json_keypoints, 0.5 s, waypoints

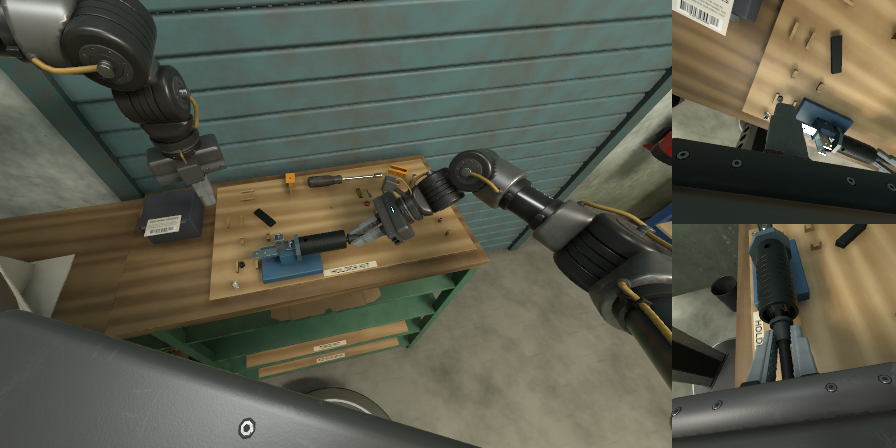R 493 61 67, -36 74 -57, 90 44 0, 17. L 428 358 192, 0 0 -100, 63 -78 0, 0. Base. Head 14 52. Camera 123 19 592, 60 15 -79, 24 -97 0
{"right": {"points": [536.6, -27.8, 135.5, 476.4, 52.5, 67.2, 509.3, 68.6, 67.0]}, "left": {"points": [428.1, 358.5, 311.6, 434.6, 350.6, 191.6, 422.1, 366.2, 191.6]}, "base": [0.0, 0.0, 0.000], "head": [0.247, 0.908]}

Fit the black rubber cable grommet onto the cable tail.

{"right": {"points": [534.4, -22.9, 135.1, 481.7, 61.1, 66.8, 499.8, 70.0, 66.8]}, "left": {"points": [428.2, 358.5, 311.6, 434.8, 350.4, 191.6, 422.0, 366.3, 191.6]}, "head": [0.244, 0.908]}
